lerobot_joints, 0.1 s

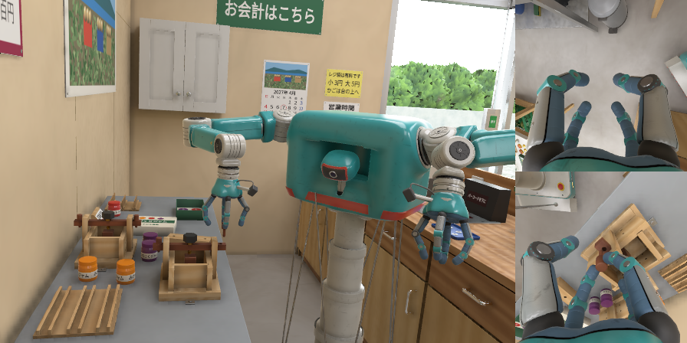R joints 75 47 -69 103 84 -90 111, 446 -160 965, 2 0 -100, 76 -65 1, 75, tips 0 -44 123, 13 0 126, 0 45 123, -12 0 126. L joints 61 95 -61 129 -107 72 -30, 421 408 1029, 40 13 -91, 11 -99 -9, 44, tips 0 29 123, 29 0 123, 0 -29 123, -29 0 123. Torso joints 479. Base. Camera 1294 633 1332, -76 -62 -19, -64 77 6
{"right_j1.pos": 74.7, "right_j2.pos": 46.7, "right_j3.pos": -68.6, "right_j4.pos": 103.5, "right_j5.pos": 83.9, "right_j6.pos": -89.5, "right_j7.pos": 111.1, "right_grip.pos": 60, "right_thumb_x.pos": 0.0, "right_thumb_y.pos": -44.2, "right_thumb_z.pos": 123.2, "right_index_x.pos": 12.7, "right_index_y.pos": 0.0, "right_index_z.pos": 126.1, "right_middle_x.pos": 0.0, "right_middle_y.pos": 44.6, "right_middle_z.pos": 123.0, "right_ring_x.pos": -12.0, "right_ring_y.pos": 0.0, "right_ring_z.pos": 126.1, "left_j1.pos": 61.3, "left_j2.pos": 95.5, "left_j3.pos": -60.7, "left_j4.pos": 129.2, "left_j5.pos": -107.2, "left_j6.pos": 72.2, "left_j7.pos": -29.8, "left_grip.pos": 35, "left_thumb_x.pos": 0.0, "left_thumb_y.pos": 29.1, "left_thumb_z.pos": 123.3, "left_index_x.pos": 28.9, "left_index_y.pos": 0.0, "left_index_z.pos": 123.2, "left_middle_x.pos": 0.0, "left_middle_y.pos": -28.6, "left_middle_z.pos": 123.3, "left_ring_x.pos": -29.3, "left_ring_y.pos": 0.0, "left_ring_z.pos": 122.9, "t1.pos": 479.1, "forward.pos": 0.0, "left.pos": 0.0, "turn_left.pos": 0.0}

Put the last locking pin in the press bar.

{"right_j1.pos": 74.2, "right_j2.pos": 46.8, "right_j3.pos": -68.8, "right_j4.pos": 102.8, "right_j5.pos": 83.5, "right_j6.pos": -89.1, "right_j7.pos": 110.3, "right_grip.pos": 60, "right_thumb_x.pos": 0.0, "right_thumb_y.pos": -44.3, "right_thumb_z.pos": 123.2, "right_index_x.pos": 2.9, "right_index_y.pos": 0.0, "right_index_z.pos": 121.7, "right_middle_x.pos": 0.0, "right_middle_y.pos": 44.7, "right_middle_z.pos": 123.0, "right_ring_x.pos": -2.2, "right_ring_y.pos": 0.0, "right_ring_z.pos": 121.6, "left_j1.pos": 61.3, "left_j2.pos": 95.4, "left_j3.pos": -60.7, "left_j4.pos": 129.2, "left_j5.pos": -107.2, "left_j6.pos": 72.3, "left_j7.pos": -29.8, "left_grip.pos": 35, "left_thumb_x.pos": 0.0, "left_thumb_y.pos": 29.1, "left_thumb_z.pos": 123.3, "left_index_x.pos": 29.2, "left_index_y.pos": 0.0, "left_index_z.pos": 123.3, "left_middle_x.pos": 0.0, "left_middle_y.pos": -28.9, "left_middle_z.pos": 123.3, "left_ring_x.pos": -29.6, "left_ring_y.pos": 0.0, "left_ring_z.pos": 123.0, "t1.pos": 479.1, "forward.pos": -0.3, "left.pos": 0.0, "turn_left.pos": 0.0}
